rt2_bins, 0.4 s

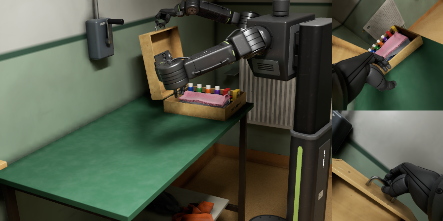R 733 -37 1235, 52 17 -84, 82 16 54, 7, tips 13 30 104, 19 49 105, 5 51 104, -9 34 55, -18 33 50. L 449 171 968, 0 0 -100, -20 98 0, 35, tips 12 -16 104, 20 -63 105, 5 -63 105, -8 -34 56, -18 -32 50. Base. Camera -713 1577 1532, 62 -71 -33, -76 -65 -4

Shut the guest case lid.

0 129 128 127 128 128 128 255 129 138 124 128 121 126 128 122 126 128 128 125 128 128 127 128 128 128 128 128 128 144 128 128 128 128 128 128 128 128 128 128 128 128 128 128 128 128 128 128
